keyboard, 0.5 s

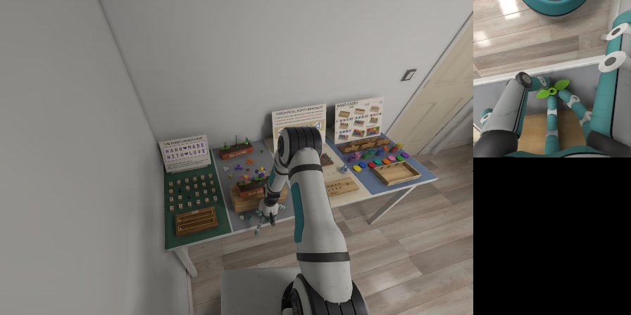R 164 994 499, 0 100 0, -64 0 77, 26, tips 0 -21 147, 113 -37 129, 12 17 147, -12 17 147, -113 -37 129. Base. Camera 1009, 0 72 69, 100 0 0

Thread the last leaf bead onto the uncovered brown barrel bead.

> f1 x11 thumb 0 7 0 middle -4 -5 0 ring 4 -6 0 little 0 1 0
